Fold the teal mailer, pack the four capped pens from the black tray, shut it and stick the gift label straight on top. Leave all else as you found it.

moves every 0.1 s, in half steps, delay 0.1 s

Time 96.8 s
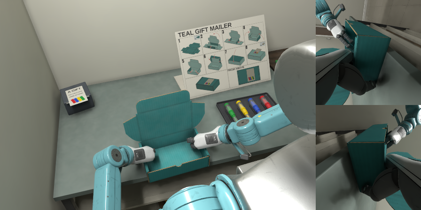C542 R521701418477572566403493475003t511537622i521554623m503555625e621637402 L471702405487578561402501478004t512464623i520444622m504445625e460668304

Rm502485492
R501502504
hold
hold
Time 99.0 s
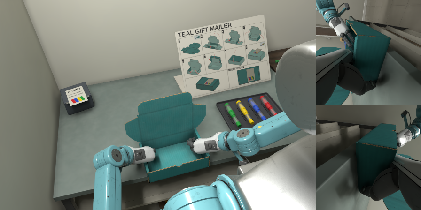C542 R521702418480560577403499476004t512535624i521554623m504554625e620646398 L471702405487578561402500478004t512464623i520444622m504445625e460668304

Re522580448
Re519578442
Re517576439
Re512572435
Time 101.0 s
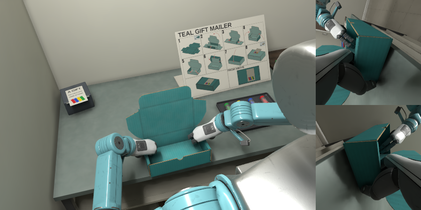C542 R525700423488586549403500476004t513536623i521556623m505555626e624650395 L475701410488586549403500477004t513464623i521444623m505445626e460667314

R545504546498504500500 L542502550500504500500
R543504544498504500500 L541502546
R540504538498504500500 L537502541500502500500
R531506528 L527502530
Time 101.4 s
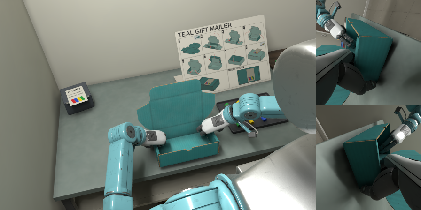C542 R534700431489587549402500478004t513536623i520555623m505555626e631647397 L483701420489586549402500479004t513464623i521444623m505445626e465667324

R519504521500502500500t503517494i500492497m500490496 L517502522
R510506511 L510502511500500500500
hold
hold
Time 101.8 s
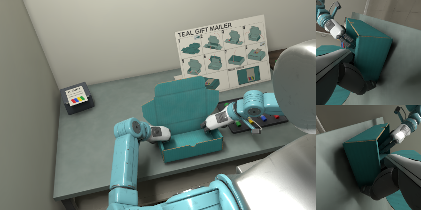C542 R536701434489586549402500479004t513536623i521555623m505555626e632647397 L486701422489586550402500480004t513464624i521444623m505445626e466667327

R502504502 L500502502
hold
B504500500
B516500502
B530499503
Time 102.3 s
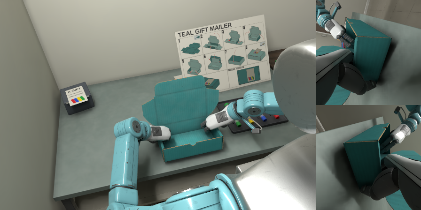C542 R536700435489586550402500479004t513536624i521555623m505555626e632647399 L485701424489586550402500479004t513464623i521444623m505444626e466667330

Lt502489496i500502499m499507497 B536499504
B530499503
Lt502486495i500504498m500508496 B514500501
Lt503483494i499506498m501509496
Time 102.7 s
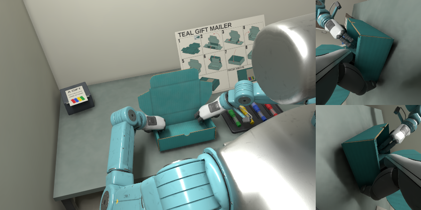C542 R531701448489586549402500478004t513536624i521555623m505554626e628647412 L481701437489586549402500479005t513464623i521444623m504445625e463667341

Rt502518493m500491496
hold
Lt503486495i500505498m500508496
Lt502489497i500502499m500507497
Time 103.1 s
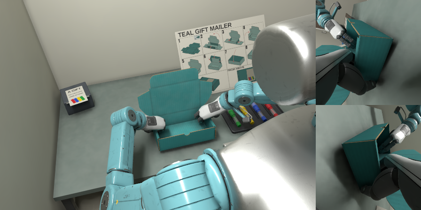C542 R532701447489586549402500478004t512536623i521555623m504555626e628647411 L481701436489586550402500479004t513464623i520444623m505444626e463667340

Lt503487496i500504499m500508497
Lt503485495i500505498m500509496
Lt503483493i500507497
hold
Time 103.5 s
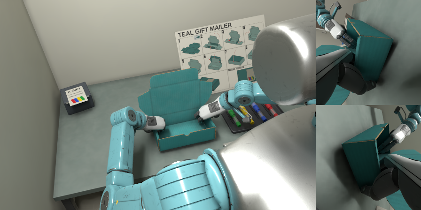C542 R532701447489586549402500478004t512536623i521555623m504555626e628647411 L481701436489586550402500479004t513463623i520444623m504444626e463667340

Lt503482493i500508497m501511495
R500500500t501510497i500496499m500495498 L500504500t503482494
R500502500t500501500i500499500m500499500 L498512498498498500500
R500502500t500499500i500501500m500501500 L498520498t503484495i500506498m500510496
R500500500t500499500i500501500m500501500 L496526499t503482493i499508497
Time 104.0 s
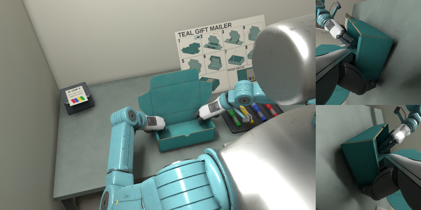C542 R532701447489586549402500478007t512534624i521556624m504556626e628647411 L481702435489586549402500478004t513463624i521444623m505445626e463667340

Rt500498499i500502499m500502499 L496526501
R498496502t500498499i500502499m500502499 L496526501496500499500t504481493i500506498
R498486500t501494500i500508501m500510499
R500468498t502495501i500509502
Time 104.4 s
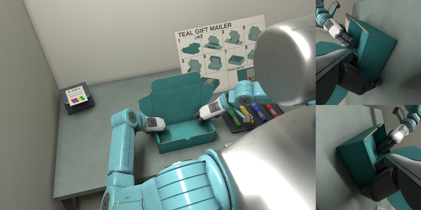C542 R532700447489586549402500478012t512532623i521559623m504559626e628646411 L481702436490586550402501478004t513464623i520445623m505445626e463667340

R502448488t502496501
R504434471i500502501m501502500
R504432461496502501500t501495500i500504500m501504500
R500440460491512505500t501494500i500505500m500505500
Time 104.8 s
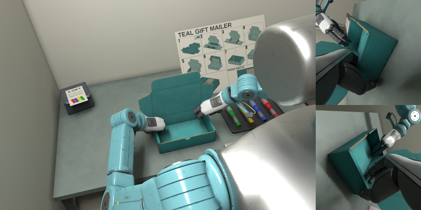C542 R533688442489586549402499478025t514527624i521567625m504567625e632642413 L481702436490586550402501478004t513464623i521445623m505445626e463667340

R494450462485520508500i500505500
R490458463481526511500
R486460464480528513500m500501500
R486462464480530515500
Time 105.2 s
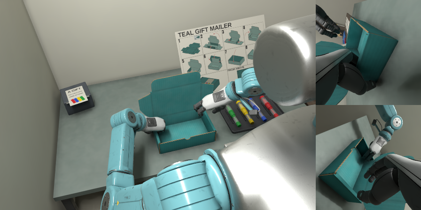C542 R532677433489591541401491494035t515522624i521572625m504572625e632644412 L481702436490586550402501478004t513464623i521445623m505445626e463667340

R486462464478530514500
R486462464478528514500
R488464463480528513500
R488464463480530513500
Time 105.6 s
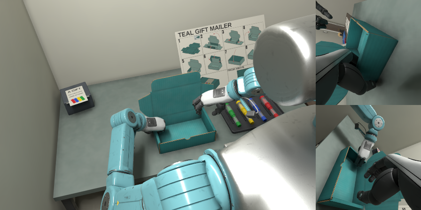C542 R530669424487595529403482517036t515522624i521572625m504572625e628647411 L481702436490586550402501478004t513464623i521445623m505445626e463667340

R487464468480530513500
R486464474480528513500
R483466482480528513500
R481464493484530513500e466500501
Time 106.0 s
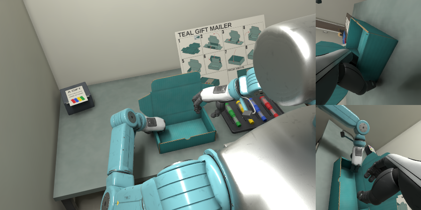C542 R527661417483597518411477540036t515522624i521572625m504572625e622650410 L481702436490586550402501478004t513464623i521445623m505445626e463667340

R474462512490530512500e458492506
R461456538498530510500
R455456562503530508500
R451456576507530505500
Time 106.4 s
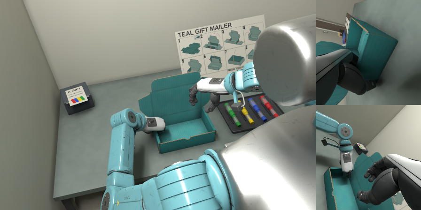C542 R521652421478596517425472560036t515522624i521572625m504572625e611647411 L481702436490586550402501478004t513464623i521445623m505445626e463667340

R452458582507530505500
R450460585507530507500
R450460585509530507500
R451460586509530505500
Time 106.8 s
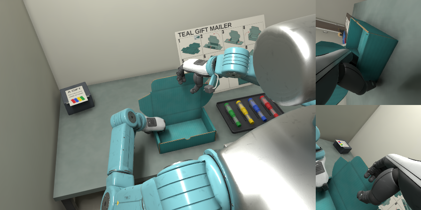C542 R511643438479594526441467574036t515522624i521572625m504572625e598639412 L481702436490586550402501478004t513464623i521445623m505445626e463667340

R460468571507524505500e452458501
R477484538
R494498513502504502500
hold
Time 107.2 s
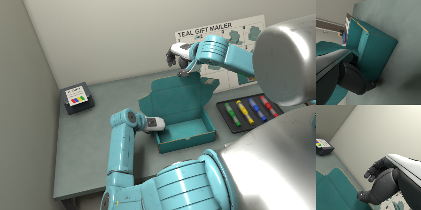C542 R505637449481593532452463580036t515522624i521572625m504572625e592634412 L481702436490586550402501478004t513464623i521445623m505445626e463667340

hold
hold
hold
R497504505
R497504507
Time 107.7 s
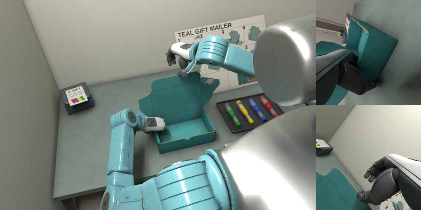C542 R505638449481593532453462580036t515522624i521572625m504572625e592634412 L481702436490586550402501478004t513464623i521445623m505445626e463667340

hold
hold
hold
R500526502
R500548500t500505499i500497499m500498499
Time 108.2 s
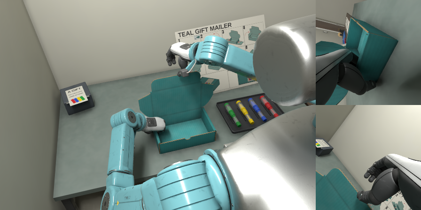C542 R505638449480593532453462580036t515522624i521572625m504572625e592635412 L481702436490586550402501478004t513464623i521445623m505445626e463667340

R500552500t500502500i500498500m500498500
R498540500t500503500i500498500m500499500
R498524502t501509498i500495499m500497499
Rt500500501i500499500m500499500
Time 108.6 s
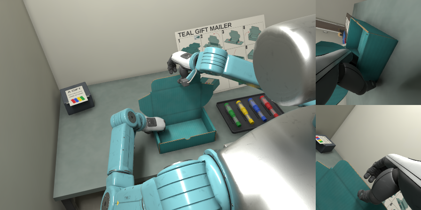C542 R505647448481593532453462580030t515525624i521570625m504571625e594640411 L481702436490586550402501478004t513464623i521445623m505445626e463667340

Rt500505500i500496500m500497500
Rt499497501i500501501m500499501
Rt500503500i500497500m500496500
Ri500496500m500495500
Rt500503500m500495500
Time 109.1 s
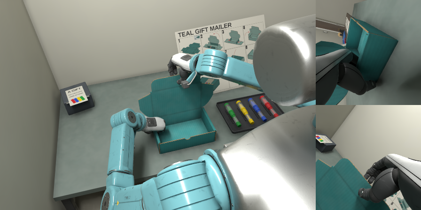C542 R505647448481593532453462580022t515529624i521566625m504566625e594640411 L481702436490586550402501478004t513464623i521445623m505445626e463667340

Rt500503500i500496500m500495500
Ri500496500m500495500
Rt500503500i500496500m500495500
Rt500503500i500496500m500495500
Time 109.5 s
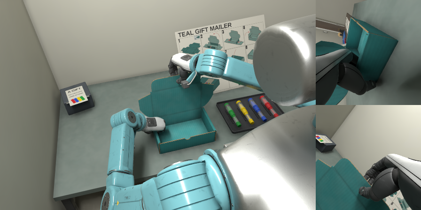C542 R505647448481593532453462580013t516532624i521561625m504560625e594640411 L481702436490586550402501478004t513464623i521445623m505445626e463667340

Rt500503500i500496500m500495500
Rt500503500i500495500m500495500
Rt499503500i500495500m500495500
Rt499503500i500495500m500496500
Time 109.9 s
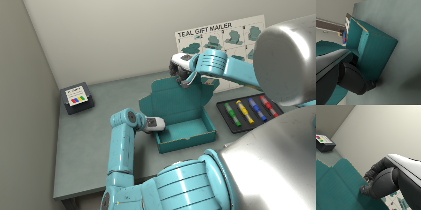C542 R505647448481593532453462580004t516536624i521556626m504554625e594640411 L481702436490586550402501478004t513464623i521445623m505445626e463667340

Rt500502499i500498499m500499499
Rt501508497i499494497m500498498
Rt502515494i499490495m500497497
Rt501516494i499488495m500496498
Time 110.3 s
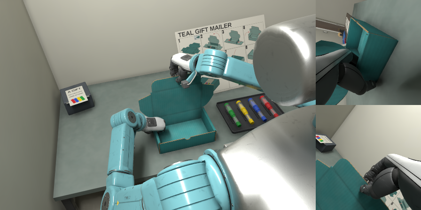C542 R505647448481593532453462580000t516538624i521554625m504551624e594640411 L481702436490586550402501478004t513464623i521445623m505445626e463667340

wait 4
R498500502
hold
hold
R499506496509500505500
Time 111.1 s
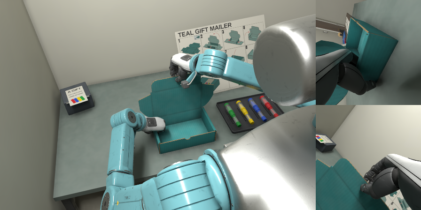C542 R505647448481593532453462580000t516539623i521554625m504550624e594640411 L481702436490586550402501478004t513464623i521445623m505445626e463667340

R502510488518500511500
R503512491516498510500
R498512502511498506500
R496520513515500508500
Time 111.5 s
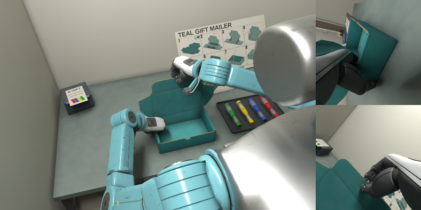C542 R506648447475588541455452575000t516539623i521554625m504550624e598644410 L481702436490586550402501478004t513464623i521445623m505445626e463667340

R495532519522500513500
R495540521526500514500e526532488
R495548521526500514500t500511496i499485494m501494497
R495554521526500514500t501511496i499485494m501494497
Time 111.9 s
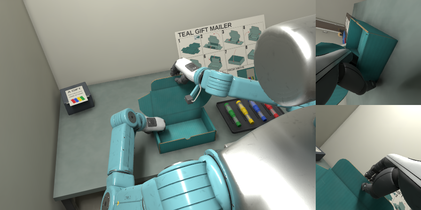C542 R505649450467576556461435566000t516543622i522558626m503553625e602650408 L481702436489586550402501478004t513464623i521445623m505445626e463667340

R495558517526500514500
R496560511529500516500
R497560507529500516500
R498556502529498516500
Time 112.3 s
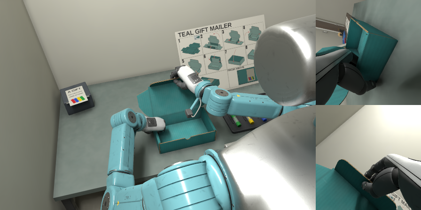C542 R505656453458558570471418550000t516544622i522557626m504554626e605658402 L481702436489586550402501478004t513464624i521445623m505445626e463667340

R498554502531498516500t501511495i498487495e500526476
R499552504531500516500
R499548504527500516500
R498538502516498510500t502514494i498489496
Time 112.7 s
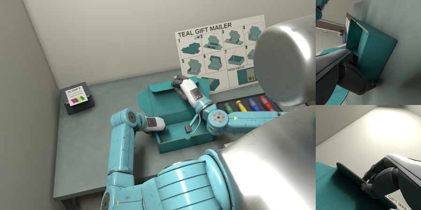C542 R504663453453534581482406529000t516541623i522556625m504556626e603662397 L481702436490586550402501478004t513464623i521445623m505445626e463667340

R498524500t501511496i499492497m501492497
R498512498495498497500t501504499i500497499m500496499
R497504496491500495500t500499500i501500500m500499500
R497498496489500496500t500499500i500501500m500500499
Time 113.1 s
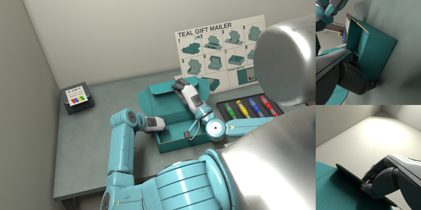C542 R505664453451529582485404524002t515540623i522556626m504557627e603663397 L481702436490586550402501478004t513464624i521445623m505445626e463667340

R499496496489500496500t500498499i500502499m500501499
R499494496491498495500t500498500i500502500m500502500
R499492496493498495500
R499490496491500495500t500491501i500508500m500509500
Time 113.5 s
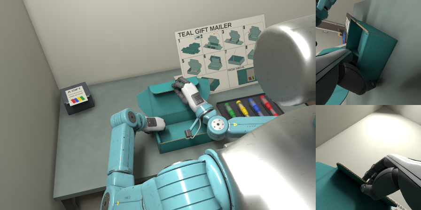C542 R505662451452535580482406530007t515538623i522560626m504560626e605663397 L481702436490586550402501478004t513464624i521445623m505445626e463667340

R499488494491502495500t500488501i499512499m501513499
R501488492489502494500i499511498m501511498
R502484490489500494500t500497500i499502499m500500499
R502482488489500494500t500495500i500501500m500501500
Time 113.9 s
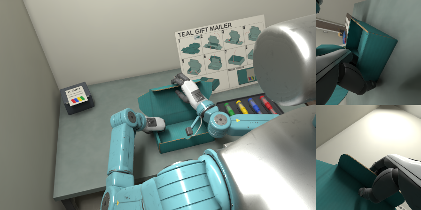C542 R505659448454542578479409536030t515527624i521571625m504572625e606663397 L481702436490586550402501478004t513464623i521445623m505445626e463667340

R501482482489500494500t500496501i500500501m500500501
R504478471487500492500t500496501
R506474461487500492500
R507472456484500490500e499496504
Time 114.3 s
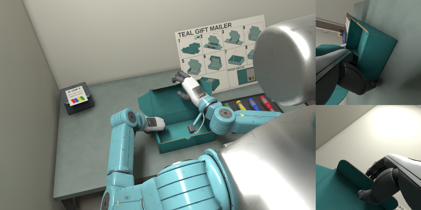C542 R507654443456551574474414544034t515523625i521571625m504571626e607663397 L481702436490586550402501478004t513464623i521445623m505445626e463667340

R507474456484500490500e495494505
R504484473
hold
hold
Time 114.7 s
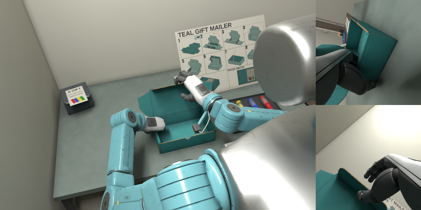C542 R508650435458558570470419550034t515522625i521571625m504571626e606663398 L481702436490586550402501478004t513464623i521445623m505445626e463667340

hold
hold
hold
R499504504
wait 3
R535504489 Lt502490497i500503499m500505498
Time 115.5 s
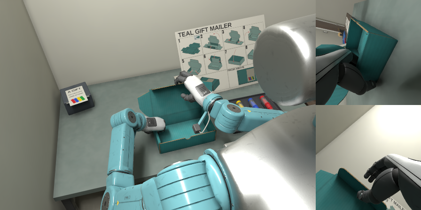C542 R508650435459558570470419550034t515522625i521571625m504571626e606663398 L481702436490586550402501478004t513464623i521445623m505445626e463667340

R569506477496498501500t500504500i500497500m500496500 L496524499t500501500i500501500m500501500
R573510491486494500500t500504499i500498499m500498499 Li500499500m500499500
R557512514474490500500t501514497i500492498m500495498e571488513 L496522499t500501500i500498501m500498500
R547514527466486501500t500501500i500499500m500499500e570476522 L496518499t500501500i500496501m500497500
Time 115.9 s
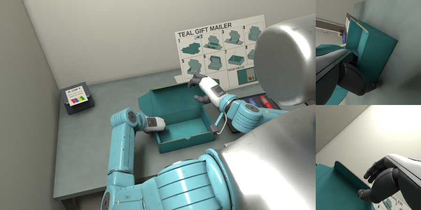C542 R522652433456565562468424557025t515528624i521567624m504568625e620664398 L481702436490586550402501478007t513466624i520445622m505444626e463667340

R545514531464486503500t501507499i500496500m500497500e570472520 L496512499t500499500i501498501m500499500
R548516535464486503500t500496501i500502501m500500501 L497492494t501505500i501490502m500493500
R546518535464486502500t500502500i500498500m500499500 L498466488t502511500i501480503m500486499
R544520534464486502500t499496501i500501500 L505436479498498500500t502513501i501476502m500485500
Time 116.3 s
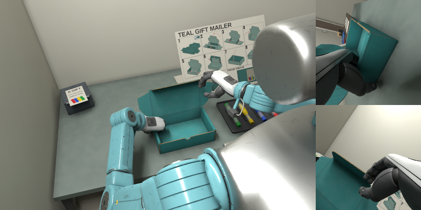C542 R531656439449577538462440571021t515530624i521566625m504566625e635657402 L481700434489587548403500478021t513471624i521434624m505436626e462667339

R542520534464486503500t500500501i500499500m500497500 L512422472496498501500t501501500i500496501m500498500
R537522533464490503500t500502500i500497500m500495500 L528430471496500499500t501502500i500499500m500498500
R531524534462494506500t500503500 L545448477495500497500t501507500i500497500m500494500
R525526533462496506500i500496500 L571474485497502494500t500514500i500488500m499486500
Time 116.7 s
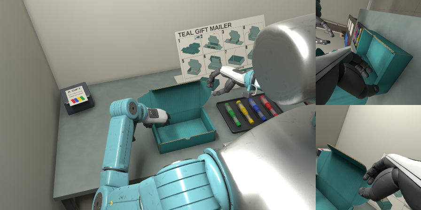C542 R539661445445583513458459581017t515531624i521563625m504562625e645650404 L486685429489588546403500477037t515478624i521424625m505428626e459665338

R524526535462498506500t500505499i500499500 L588498495499502494500t500517500i500484500m499484500
R522530535462498506500t500501500 L580524504501502496500t500514500i500488500m500487500
R521530533460498506500t500502500i500499500m500499500 L558544509502502498500i500495500
R521530533460498506500t500498500m499500500 L534558513e535522501
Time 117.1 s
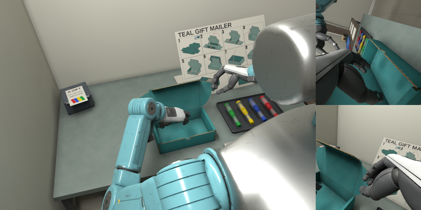C542 R544666451442580489458481589013t515534624i521562625m504561625e648645406 L502689429492588546402503478070t515495625i521409626m504411626e465669340

R520530535462498506500m500501500 L521564515
R518532536462500506500t500498500m500501500 L512556512
R512530537464500505500 L507544507
R502532542472498504500 L505534503
